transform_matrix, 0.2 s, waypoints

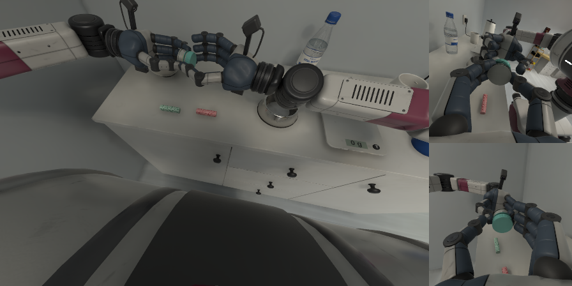R 551 125 205, 20 98 3, 98 -20 3, 49, tips 0 -34 145, 23 32 146, 0 33 147, -23 33 147. L 556 158 188, -9 -99 -9, -97 6 24, 28, tips 0 21 144, 23 -17 146, 0 -24 146, -23 -79 145. Camera 243 13 405, 45 9 -89, 20 -98 0
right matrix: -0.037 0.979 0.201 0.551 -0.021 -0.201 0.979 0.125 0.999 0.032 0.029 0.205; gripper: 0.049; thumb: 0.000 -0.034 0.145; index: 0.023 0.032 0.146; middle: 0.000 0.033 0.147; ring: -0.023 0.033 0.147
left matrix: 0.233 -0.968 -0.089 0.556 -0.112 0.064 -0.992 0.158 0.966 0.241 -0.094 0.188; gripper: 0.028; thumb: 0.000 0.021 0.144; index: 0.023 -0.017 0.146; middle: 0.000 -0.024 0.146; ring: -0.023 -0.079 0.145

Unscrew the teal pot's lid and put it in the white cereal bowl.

right matrix: -0.052 0.979 0.196 0.551 -0.034 -0.198 0.980 0.124 0.998 0.045 0.043 0.204; gripper: 0.050; thumb: 0.000 -0.035 0.144
left gripper: 0.012; thumb: 0.000 -0.003 0.133; index: 0.023 0.001 0.139; middle: 0.000 -0.002 0.138
